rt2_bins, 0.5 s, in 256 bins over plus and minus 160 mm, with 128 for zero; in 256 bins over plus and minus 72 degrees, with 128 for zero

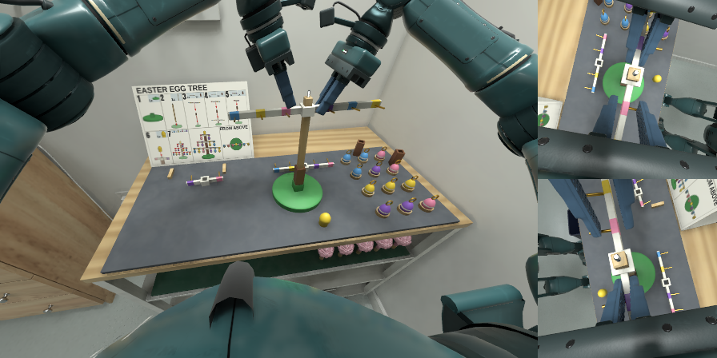R 503 -190 1169, 1 44 -90, 100 -1 1, 9. L 502 -110 1194, 1 -38 -92, -100 -1 -1, 28. Base. Camera 111 -12 1340, 71 -10 -70, -14 -99 0

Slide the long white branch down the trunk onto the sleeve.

0 128 128 128 128 128 128 255 128 132 137 128 128 128 190 128 128 128
